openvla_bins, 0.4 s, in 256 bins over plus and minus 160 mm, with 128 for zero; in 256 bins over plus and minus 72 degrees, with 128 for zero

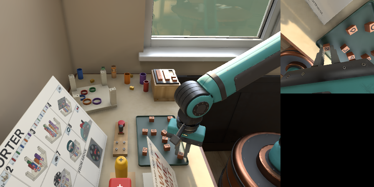R 141 201 686, -2 83 56, -93 -22 28, 19. Camera 572, 3 -83 -56

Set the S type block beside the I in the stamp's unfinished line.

129 97 129 127 127 127 0
